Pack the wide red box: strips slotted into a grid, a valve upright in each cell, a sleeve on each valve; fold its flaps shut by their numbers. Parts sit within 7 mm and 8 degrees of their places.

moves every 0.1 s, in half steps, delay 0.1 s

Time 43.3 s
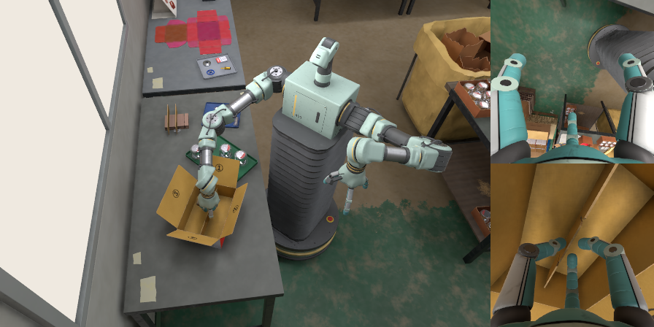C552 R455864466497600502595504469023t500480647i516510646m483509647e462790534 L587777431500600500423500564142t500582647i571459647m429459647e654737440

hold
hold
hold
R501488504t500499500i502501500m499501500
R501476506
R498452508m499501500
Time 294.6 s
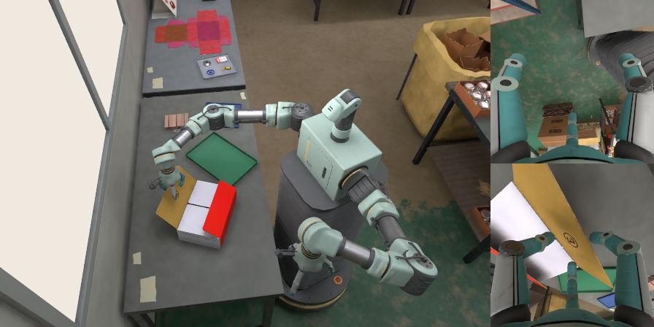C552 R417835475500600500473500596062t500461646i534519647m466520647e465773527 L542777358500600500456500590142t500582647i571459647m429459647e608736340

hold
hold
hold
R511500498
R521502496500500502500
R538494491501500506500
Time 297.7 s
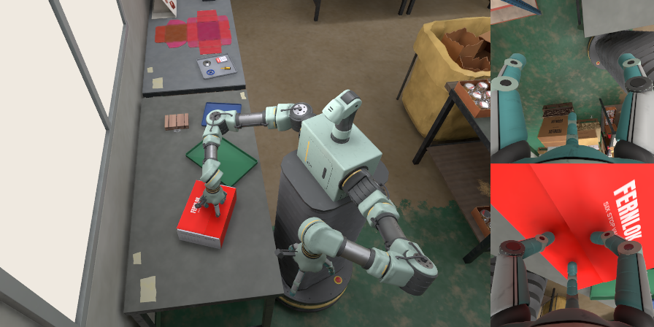C552 R462853463499600500474500596063t500461646i535520647m466520647e468789534 L542777358500600500456500590142t500582647i571459647m429459647e608736340

R502492502t500491500i508504500m493504500
R504480503t500483500i517509500m485508500
R503456505t500477500i526515499m479512500
R507430505t500478500i523514499m477513499
R513402509t500474500i521512499m477514499
R520384512m484510499
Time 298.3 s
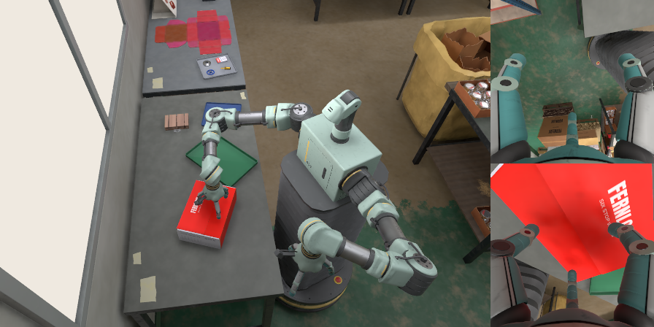C552 R463846464500600500473500596121t500433647i561536647m441534647e467785534 L542777358500600500456500590142t500582647i571459647m429459647e608736340

R531376520
R542380526
R549398530
R549418532
R542444526
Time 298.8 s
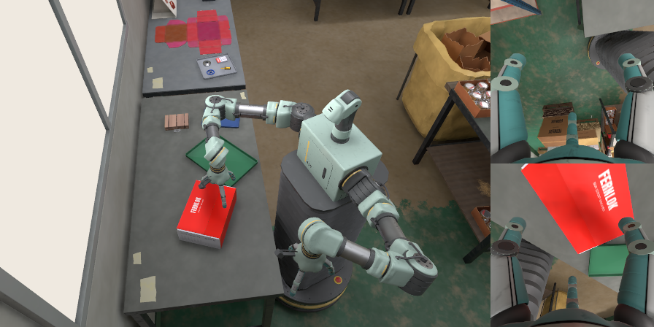C552 R470822468499600499473500596142t500418647i571541646m429541646e466771538 L542777358500600500456500590142t500582647i571459647m429459647e608736340

R531466520
R518482512
hold
hold
R502498502
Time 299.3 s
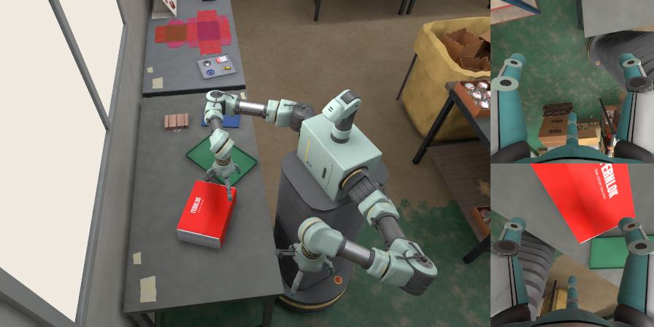C552 R475816471500600500474500596142t500418647i571541646m429541646e467766541 L542777358500600500456500590142t500582647i571459647m429459647e608736340

hold
hold
hold
hold
hold
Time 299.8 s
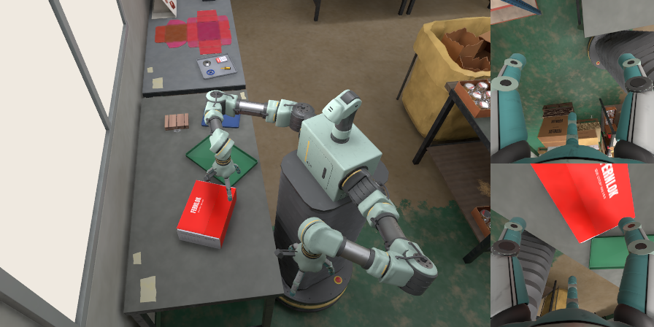C552 R475816471500600500473500596142t500418647i571541646m429541646e467766541 L542777358500600500456500590142t500582647i571459647m429459647e608736340

hold
hold
hold
hold
hold
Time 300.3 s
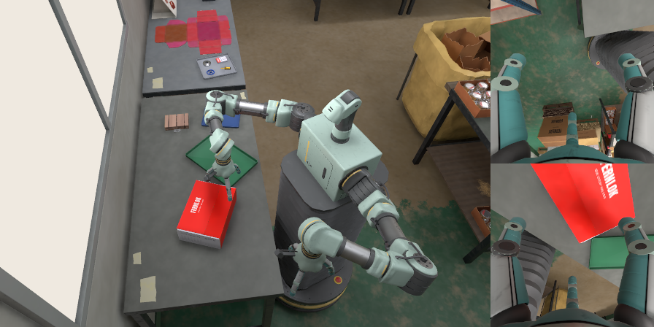C552 R475816471500600500473500596142t500418647i571541646m429541646e467766541 L542777358500600500456500590142t500582647i571459647m429459647e608736340

done
